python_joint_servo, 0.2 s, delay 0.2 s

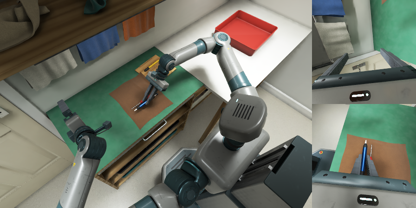R joints 101 33 -92 114 107 -53 -12, 527 40 45, 0 61 -79, 100 0 0, 18. L joints 134 79 -100 134 64 -71 -30, 580 400 250, 91 0 -42, -42 0 -91, 128. Torso joints 457. Base. Camera 84 365 903, 39 -35 -85, -67 -74 0
right.servo_j([1.767, 0.580, -1.603, 1.995, 1.872, -0.919, -0.201])
right.gripper.move(0.018)
left.servo_j([2.335, 1.383, -1.745, 2.341, 1.125, -1.244, -0.529])
left.gripper.move(0.128)
torso.move(0.457)
base.move(0.000, 0.000, 0.000)

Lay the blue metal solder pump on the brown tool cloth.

right.servo_j([1.735, 0.581, -1.620, 2.006, 1.829, -0.895, -0.194])
right.gripper.move(0.014)
